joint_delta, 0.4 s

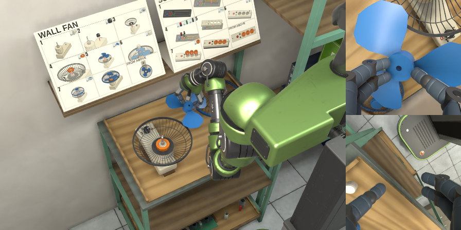R joints -4 -42 143 -12 -67 -139, 263 -201 997, 1 22 -97, -85 52 11, 52, tips 0 -35 146, 12 34 147, -12 34 147. L joints -22 16 109 -42 -99 -128, 558 115 1097, 9 6 -99, 70 71 10, 28, tips 0 19 145, 12 -27 146, -12 -25 147. Torso joints 758. Base. Camera -407 675 2354, 57 -29 -77, -47 -88 -1

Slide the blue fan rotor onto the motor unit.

R501500500500500499501t500500500i500500501m500500500 L623462593532418429485t500491497i500511497m500506498 B500500500
